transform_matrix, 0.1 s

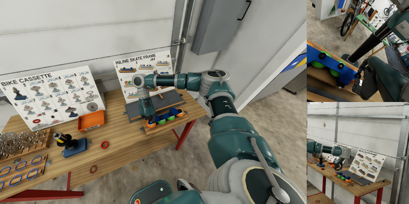R 435 -145 70, 0 0 -100, -100 8 0, 7, tips 18 31 106, 18 61 108, 7 45 62, -10 43 56, -22 42 51. Base. Head -23 48. Camera 127 -34 575, 62 -26 -74, -39 -92 0
matrix: -0.079 -0.997 0.005 0.435 -0.997 0.079 -0.001 -0.145 0.000 -0.005 -1.000 0.070; gripper: 0.007; thumb: 0.018 0.031 0.106; index: 0.018 0.061 0.108; middle: 0.007 0.045 0.062; ring: -0.010 0.043 0.056; little: -0.022 0.042 0.051
base: 0.000 0.000 0.000
head: -0.396 0.835

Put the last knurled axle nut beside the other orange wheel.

matrix: 0.190 -0.982 0.001 0.427 -0.982 -0.190 -0.007 -0.141 0.007 0.000 -1.000 0.069; gripper: 0.000; thumb: 0.018 0.036 0.104; index: 0.019 0.054 0.105; ring: -0.011 0.042 0.057
head: -0.394 0.835
